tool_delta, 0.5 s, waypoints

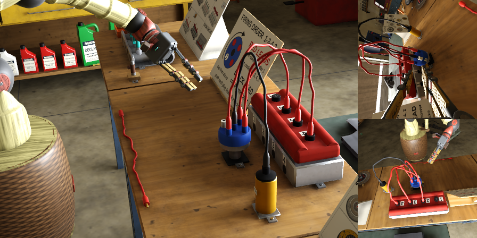R -4 732 1642, 64 58 -51, -65 76 5, 27. Camera 951, -3 47 88, 100 6 0

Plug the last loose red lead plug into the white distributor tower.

R588545494476512576500
